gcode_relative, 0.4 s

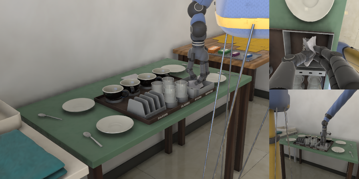R 268 -562 62, 0 -1 -100, -87 50 0, 0, tips 0 -12 176, 15 5 178, -15 5 178. Base. Camera 143 954 618, 27 -89 -37, -96 -27 -5

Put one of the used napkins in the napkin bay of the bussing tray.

G91 G1 X-0.7 Y1.0 Z-20.3
